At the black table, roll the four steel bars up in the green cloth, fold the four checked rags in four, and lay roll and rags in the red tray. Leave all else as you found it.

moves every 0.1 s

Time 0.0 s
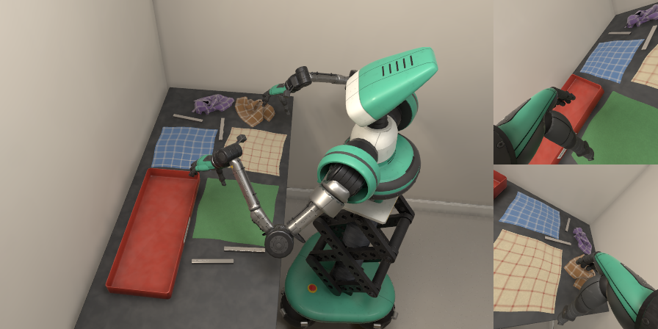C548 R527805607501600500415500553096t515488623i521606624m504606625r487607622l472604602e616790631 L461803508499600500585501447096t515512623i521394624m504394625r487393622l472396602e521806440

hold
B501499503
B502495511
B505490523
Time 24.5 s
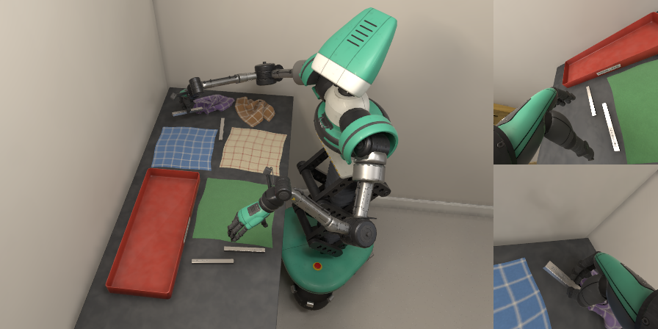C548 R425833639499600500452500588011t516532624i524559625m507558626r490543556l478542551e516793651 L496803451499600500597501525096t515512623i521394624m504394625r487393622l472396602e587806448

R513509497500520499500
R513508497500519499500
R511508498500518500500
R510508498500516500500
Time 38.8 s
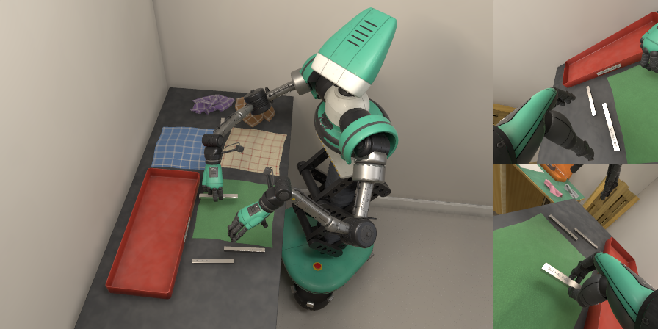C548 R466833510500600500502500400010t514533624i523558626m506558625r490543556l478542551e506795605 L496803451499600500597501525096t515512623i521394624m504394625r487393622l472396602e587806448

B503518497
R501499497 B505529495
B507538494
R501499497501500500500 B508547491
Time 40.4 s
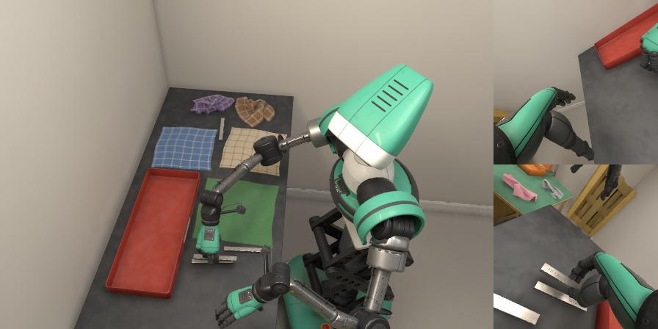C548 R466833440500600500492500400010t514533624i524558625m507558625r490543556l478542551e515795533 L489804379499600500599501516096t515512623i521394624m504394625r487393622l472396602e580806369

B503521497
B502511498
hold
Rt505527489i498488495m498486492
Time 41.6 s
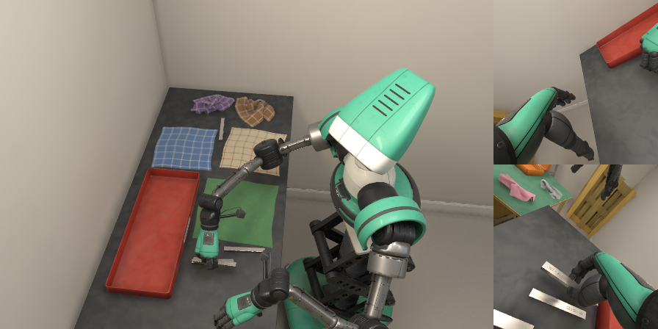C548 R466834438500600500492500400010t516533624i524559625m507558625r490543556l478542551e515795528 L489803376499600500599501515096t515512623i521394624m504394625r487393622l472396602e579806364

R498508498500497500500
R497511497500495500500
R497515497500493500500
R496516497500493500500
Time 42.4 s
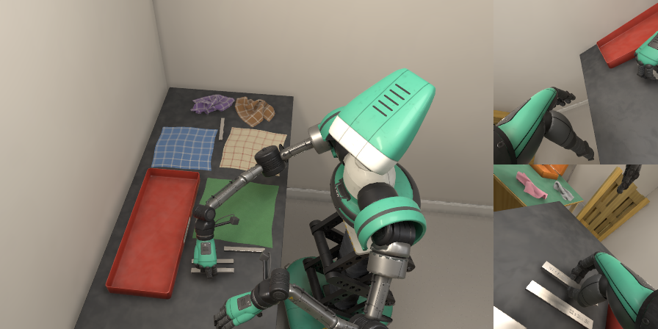C548 R464845436500600500505500400010t516533624i524559625m507558625r490543556l478542551e517795520 L489803376499600500599501515096t515512623i521394624m504394625r487393622l472396602e579806364

R500505500
R500504500
R500502500
R500502500
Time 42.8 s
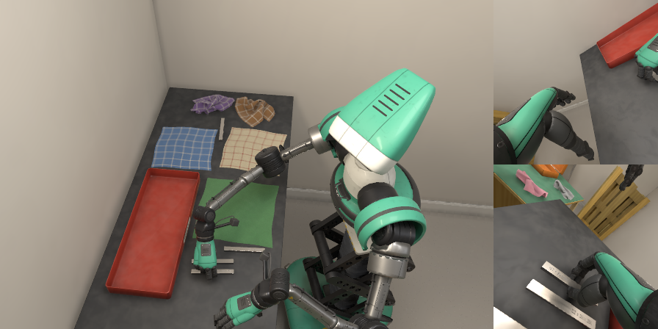C548 R464847436500600500505500400010t516533624i524559625m507558625r490543556l478542551e517796519 L489803376499600500599501515096t515512623i521394624m504394625r487393622l472396602e579806364

hold
hold
Rt502527489i498487495m498486493
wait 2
Rt501514496i499494498m500493497
Rt501500500i499500500m501500500
Rt500499500i500501500m500501500
Rt500499500i500502500m500502500
Rt500499500i500502500
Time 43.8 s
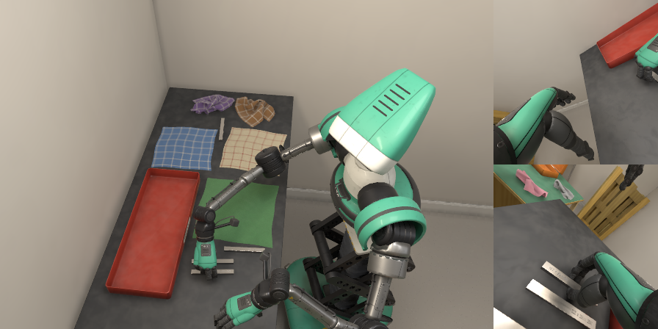C548 R464847435500600500505500400015t516531625i524561626m507560626r490543556l478542551e517796519 L489803376499600500599501515096t515512623i521394624m504394625r487393622l472396602e579806364

Rt500498500i500502500m500502500
Rt500495500i500505500m500506500r500500503l500499503
Rt499494500r500499504
Rt499497500r500498507l501498506
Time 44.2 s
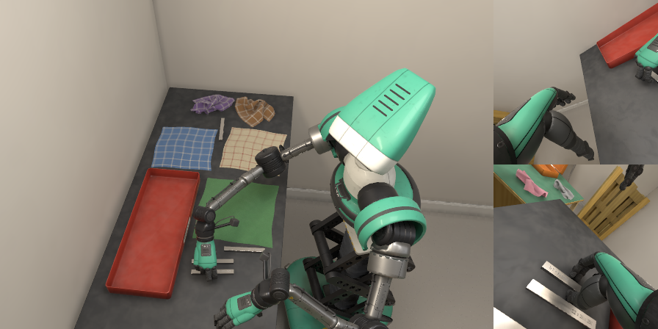C548 R464847436500600500505500400025t515526625i524566626m507566626r490542559l478540553e517796519 L489803376499600500599501515096t515512623i521394624m504394625r487393622l472396602e579806364

Rl501499503
Rr500501503
Rr500500502l500500502
Rr500500502
hold
Rt500501500r500499501l501500502
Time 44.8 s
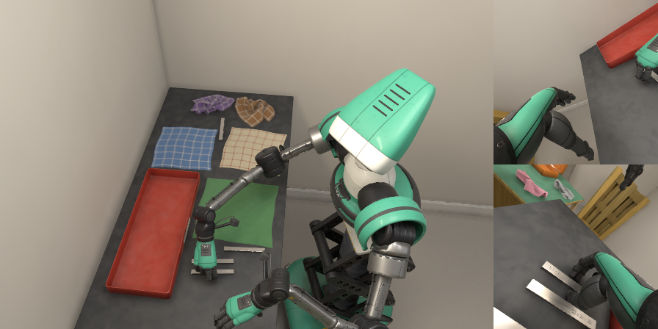C548 R464847436500600500505500400026t515525625i524566626m507566626r490541565l478539558e517796519 L489803376499600500599501515096t515512623i521394624m504394625r487393622l472396602e579806364

Rr500499501
R500498500
R500496500t499500499i499502500m499502500
R500493500
R500491501t500499500i500502500m500502500
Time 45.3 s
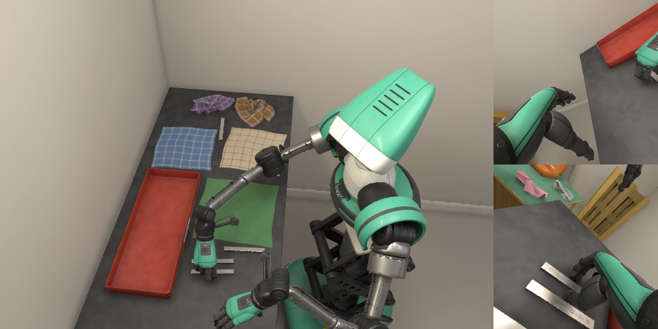C548 R464845436500600500505500400027t515526624i523568626m506568626r490540566l479539559e517796519 L489803376499600500599501515096t515512623i521394624m504394625r487393622l472396602e579806364

R500490501t500498501i500502500m500502500
R500491502t500497501i500503500m500503500
R501494502t500496500i500504500m500504500
R500496503500501500500t501499500i500501500m500501500
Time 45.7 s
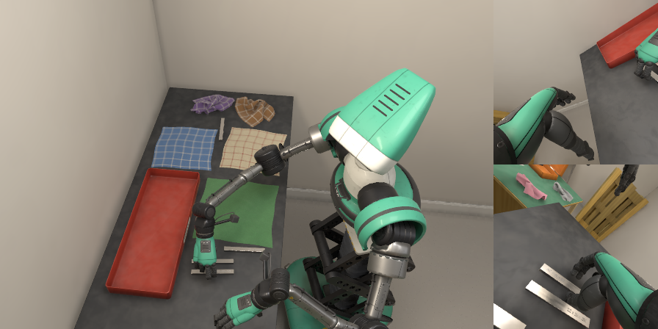C548 R464842436500600500505500400033t514523625i524571626m506571626r490540566l479539559e516795520 L489803376499600500599501515096t515512623i521394624m504394625r487393622l472396602e579806364

R500498503t501496500i500504500m500504500
R500499504500501500500t500498500i500501500m500501500
R500499503500501500500t500494500i500505500m500505500
R500499503t500498500i500501500m500501500
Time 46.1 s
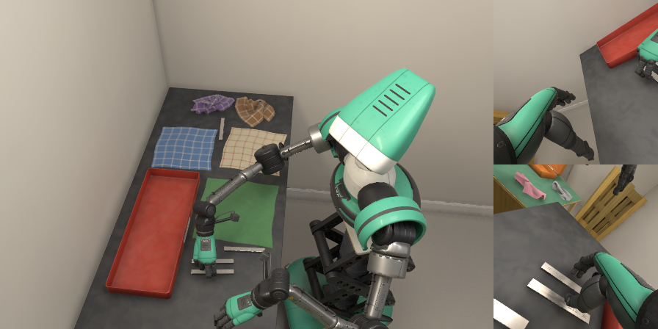C548 R463841437500600500503500400042t515518625i524575626m506575626r490540566l479539559e516795522 L489803376499600500599501515096t515512623i521394624m504394625r487393622l472396602e579806364

R500499503500501500500t500494500i500506500m500506500
R500500504t500499500i500501500m500501500
R500499504500501500500t500494500i500506500m500506500
R500499504500501500500t500499500i500501500m500501500
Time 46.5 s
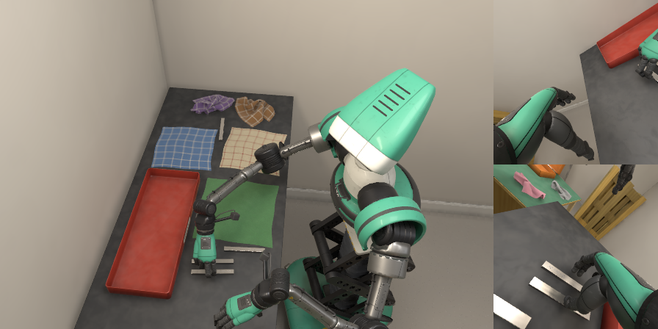C548 R463841439500600500502500400051t515514625i524580626m506580626r490540566l479539559e516796524 L489803376499600500599501515096t515512623i521394624m504394625r487393622l472396602e579806364

R500499503500501500500t500494500i500506500m500506500
R500499503500501500500t500498500i500501500m500501500
R500499503500501500500t500493500i500506500m500506500
R500499504500501500500t500498500i500502500m500502500
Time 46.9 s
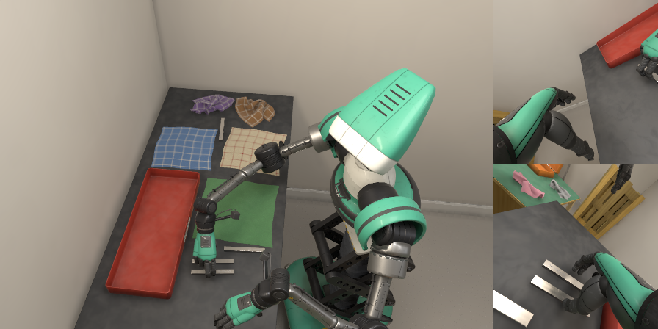C548 R463841440500600500501500400061t515509625i524584626m506584626r490540566l479539559e516796525 L489803376499600500599501515096t515512623i521394624m504394625r487393622l472396602e579806364

R500499503500501500500t500494500i500507500m500507500
R500499503500501500500t500497500i500503500m500503500
R500500502t500496500i500504500m500504500
hold
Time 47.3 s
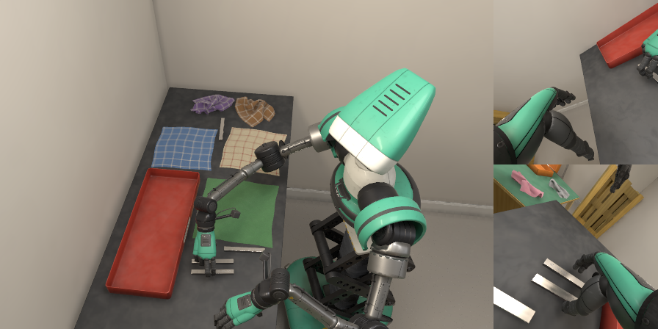C548 R463841441500600500500500400069t515505625i524589626m506589626r490540566l479539559e516797526 L489803376499600500599501515096t515512623i521394624m504394625r487393622l472396602e579806364

R500501500
hold
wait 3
R500501500
R500503500
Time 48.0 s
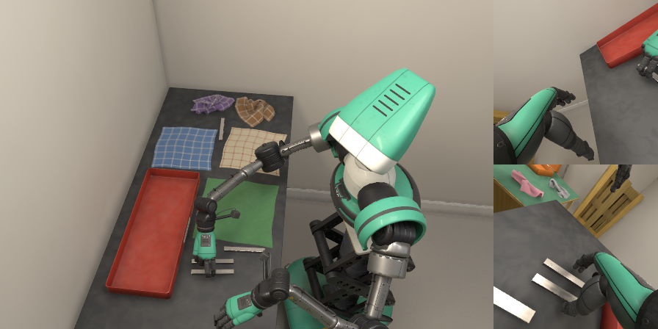C548 R463841441500600500500500400071t515504625i524590626m506590626r490540566l479539559e516797526 L489803376499600500599501515096t515512623i521394624m504394625r487393622l472396602e579806364

R500506500
R500508501
R500509501
R500509501
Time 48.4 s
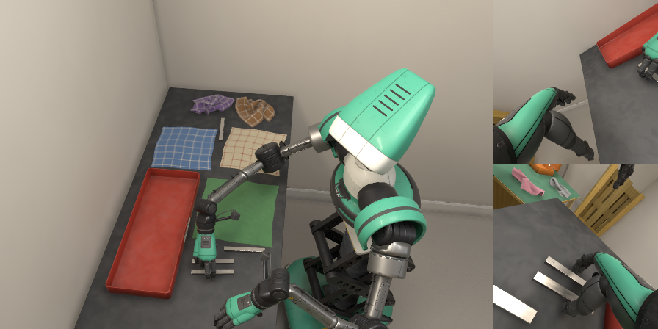C548 R463844441500600500500500400071t515504625i524590626m506590626r490540566l479539559e517798526 L489803376499600500599501515096t515512623i521394624m504394625r487393622l472396602e579806364

R501507500
R500504500
R500502500
R500501500
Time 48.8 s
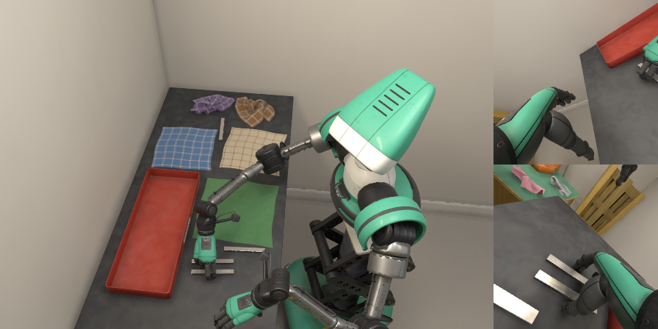C548 R463847441500600500500500400071t515504625i524590626m506590626r490540566l479539559e517798526 L489803376499600500599501515096t515512623i521394624m504394625r487393622l472396602e579806364

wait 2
Rt500503500i500498500m500495500
hold
Ri500497500
Rt500503500m500495500
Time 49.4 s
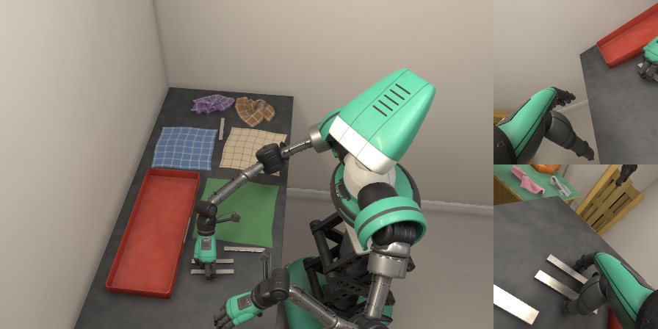C548 R463847441500600500500500400066t515506625i524588626m506586626r490540566l479539559e517799526 L489803376499600500599501515096t515512623i521394624m504394625r487393622l472396602e579806364

Ri500497500m500495500
Rt500503500m500495500
Rt500503500i500497500m500495500
Ri500497500m500499500
Rt500503500i500497500
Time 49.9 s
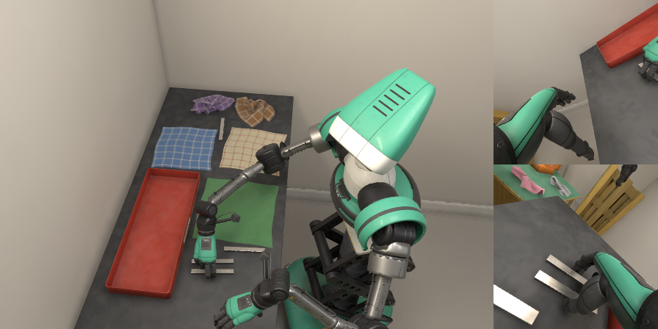C548 R463847441500600500500500400057t515510625i524583626m506581626r490540566l479539559e517799526 L489803376499600500599501515096t515512623i521394624m504394625r487393622l472396602e579806364

Rt500503500i500496500m500501500
Rt500504500i500496500
Ri500496500
Rt500500499i500500499m500499500
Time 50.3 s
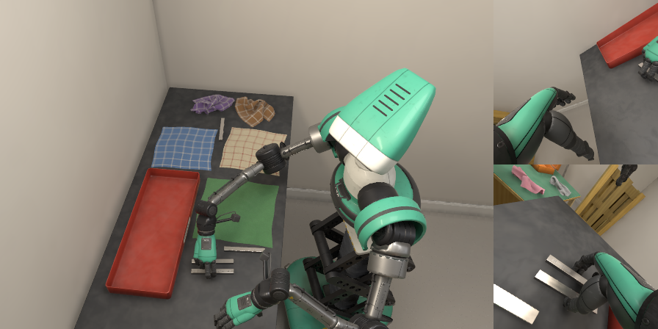C548 R463847441500600500500500400054t515513625i524581626m506582626r490540566l479539559e517799526 L489803376499600500599501515096t515512623i521394624m504394625r487393622l472396602e579806364

Rt501512498i499494499m500493498r500500499l500500499
Rt502525495i499488498m500486497r500500497l500500497
Rt503532492i499483497m500484496
Rt501522494i499487497r500500497l501500497
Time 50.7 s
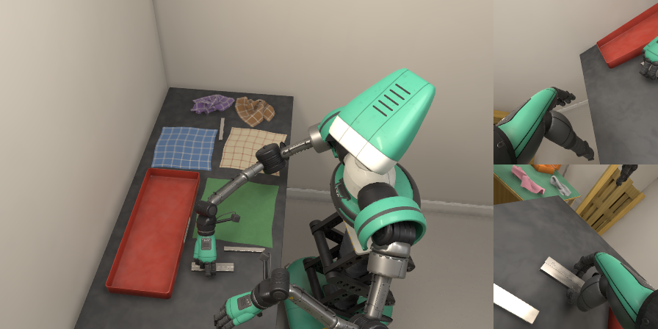C548 R463847441500600500500500400028t516529622i523572624m506572623r490540563l479539557e518799526 L489803376499600500599501515096t515512623i521394624m504394625r487393622l472396602e579806364

Rt501521493i499481496m499485496r500500497l501501498
Rt501522493m499484496r500500497l501501498
Rt501523492i498482496m499484496r500500497l500500498
Rt501526491r500500497l500500498
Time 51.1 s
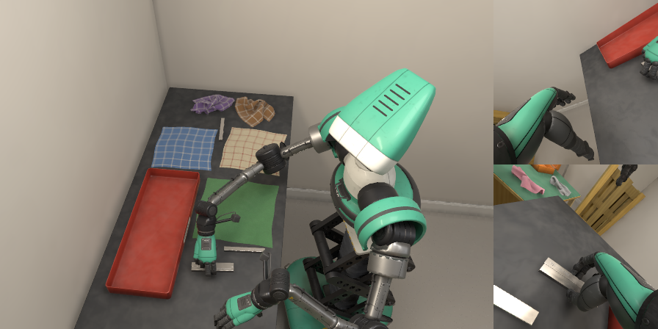C548 R463847441500600500500500400026t516528623i524569625m506569624r490540560l479540554e517799526 L489803376499600500599501515096t515512623i521394624m504394625r487393622l472396602e579806364

Rl500500498
Rr500501498l500501498
hold
Rr500501499l500501499
Rm500486494r499501499l500501499
Rr499501499
Rr500502499
Ri499484495r500502499
R500500500
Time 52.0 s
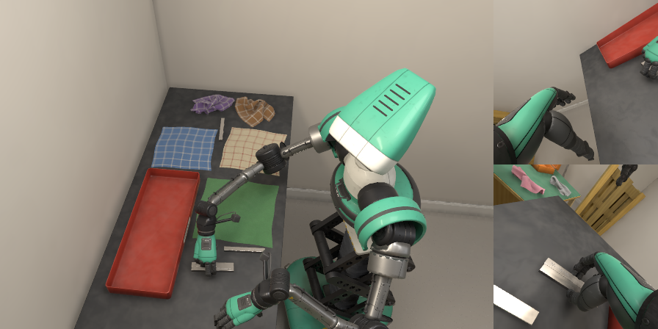C548 R463847441500600500500500400026t515528623i523569625m506569624r490542556l478542551e517799526 L489803376499600500599501515096t515512623i521394624m504394625r487393622l472396602e579806364

hold
hold
Rm499485494
hold
Rt501526491
hold
hold
hold
Rm500485494
hold
hold
Rt500526491
Ri499485496
hold
hold
hold
hold
hold
Rm499485493
hold
hold
hold
hold
hold
Rm500485493
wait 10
Rm499484493
Rt500526491
hold
hold
hold
hold
hold
Rt500513497i499493499m500492497
Rt500501500i500499500m500499500
Rt500499500i500501500m500501500
Rt500499500i500502500m500501500
Rt500499500i500502500m500502500
Rt500498500
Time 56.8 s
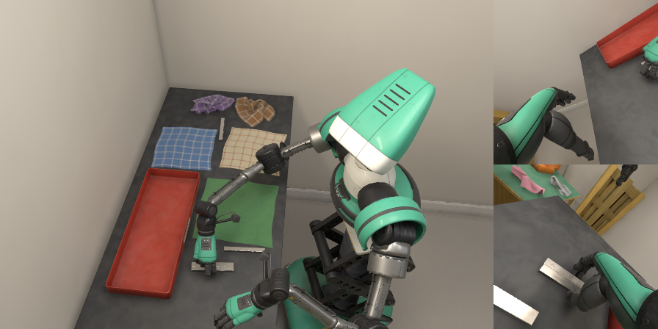C548 R463847441500600500500500400032t515525624i524571625m506571624r490543556l478542551e517799525 L489803376499600500599501515096t515512623i521394624m504394625r487393622l472396602e579806364

Ri500501500
Ri500501500
Rm500498500
hold
Ri500501500
Ri500501499m500499499
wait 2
R500500500499500500500i500499501
hold
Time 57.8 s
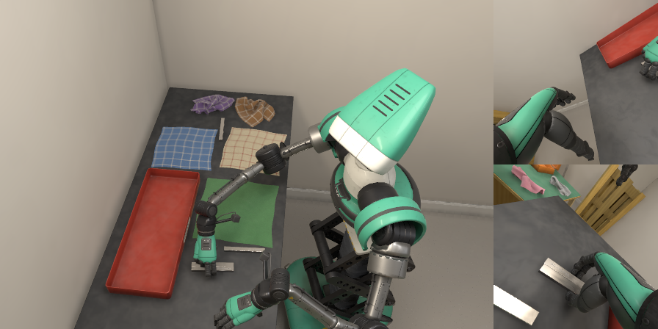C548 R463847441500600500500500400033t515523624i524572625m506570624r490543556l478542551e518799526 L489803376499600500599501515096t515512623i521394624m504394625r487393622l472396602e579806364

R500501501498500500500
R500501501497500500500
R501502501
R501503500498500500500t500500499
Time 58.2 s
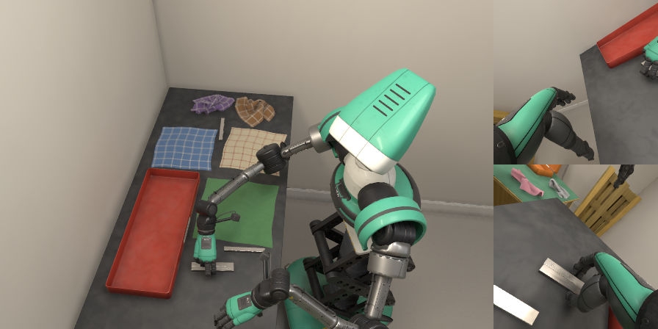C548 R463847441500600497500497400033t515523624i524571625m506570624r490543556l478542551e518799527 L489803376499600500599501515096t515512623i521394624m504394625r487393622l472396602e579806364

hold
Rt500501500
hold
R500502500
Rm500499500
Rt500502501i500495500m500503502r500497510l501497509
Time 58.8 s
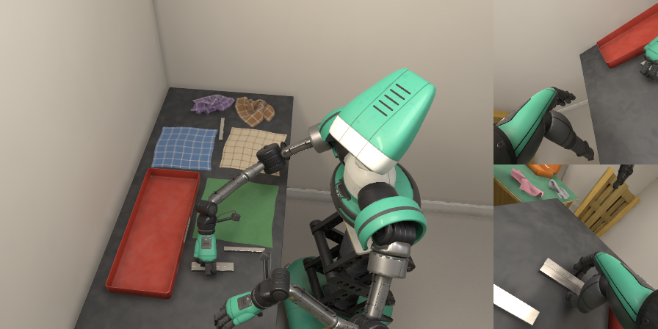C548 R463847441500600496500496400033t515523623i524571625m506570624r490543556l478542551e518800527 L489803376499600500599501515096t515512623i521394624m504394625r487393622l472396602e579806364

hold
Rt500503501i500499500
hold
Rt500504500r500500501
Rt500505500
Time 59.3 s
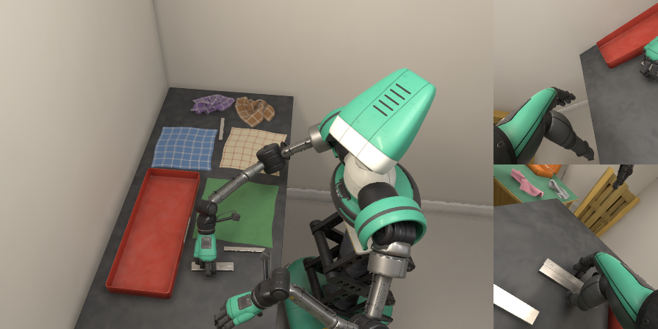C548 R463846441500600496500496400032t515525625i524570626m506573626r490540566l479539560e518800527 L489803376499600500599501515096t515512623i521394624m504394625r487393622l472396602e579806364

Rt500505500
Rt500506500
Rt500506500
Rt500504500
Rt501510497i499494499m500495499r500500499l500500499
Rt502522493i499489497m500490497r500500497l500500498
Rt503532487i498483495m500485494l501500497
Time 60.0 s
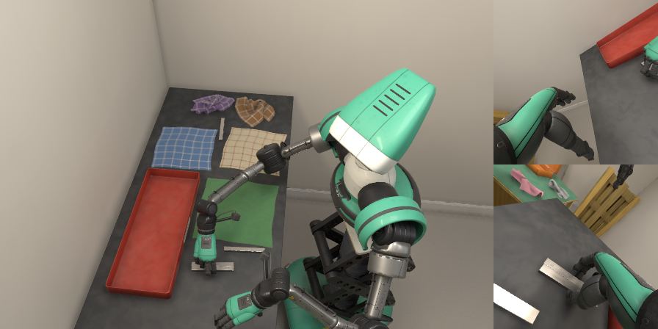C548 R463846441500600496500496400027t515527624i524569625m506569625r490540564l479539558e518800527 L489803376499600500599501515096t515512623i521394624m504394625r487393622l472396602e579806364

Rt503534486i498482494r500500497
Rm500487495r500500497l501501497
Ri497482494r500500497
Rr500500497l500500498
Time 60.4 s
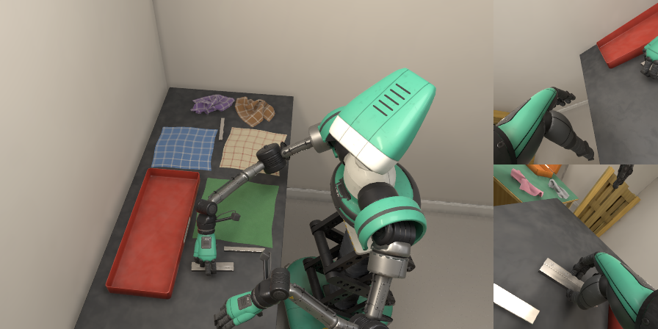C548 R463847441500600496500496400026t515528624i524569625m507569624r490540560l479540555e518800527 L489803376499600500599501515096t515512623i521394624m504394625r487393622l472396602e579806364

Rm499487495r500501497l500500498
Rl500500498
Rr500501498l500501498
Rr500501498
Rl500501499
Rr499501499l500501499
Rr499501499l500501499
